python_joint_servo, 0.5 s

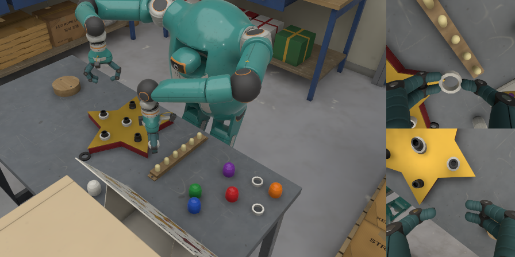R joints 68 74 -44 125 94 -99 108, 369 -245 144, 0 1 -100, 74 -68 0, 48, tips 0 -33 129, 12 32 131, -12 32 131. L joints 99 52 -88 102 -84 77 118, 453 121 80, -1 1 -100, 64 76 0, 32, tips 0 26 129, 12 -23 131, -12 -23 131. Torso joints 478. Base. Camera 1048 808 948, -57 -49 -66, -66 75 1
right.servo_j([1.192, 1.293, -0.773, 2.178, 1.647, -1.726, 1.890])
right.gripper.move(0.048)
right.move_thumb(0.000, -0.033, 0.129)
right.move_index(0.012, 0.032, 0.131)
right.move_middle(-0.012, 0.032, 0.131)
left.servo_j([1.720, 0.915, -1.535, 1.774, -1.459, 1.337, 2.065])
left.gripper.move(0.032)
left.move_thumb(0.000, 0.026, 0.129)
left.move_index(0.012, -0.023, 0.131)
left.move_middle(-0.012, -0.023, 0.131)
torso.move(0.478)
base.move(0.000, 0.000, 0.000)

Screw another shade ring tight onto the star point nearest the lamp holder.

right.servo_j([1.190, 1.290, -0.776, 2.176, 1.644, -1.725, 1.890])
right.gripper.move(0.049)
right.move_index(0.012, 0.032, 0.130)
right.move_middle(-0.012, 0.032, 0.130)
left.servo_j([1.768, 0.651, -1.553, 1.665, -1.459, 1.312, 2.871])
left.gripper.move(0.017)
left.move_thumb(0.000, 0.016, 0.125)
left.move_index(0.012, -0.014, 0.128)
left.move_middle(-0.012, -0.015, 0.127)
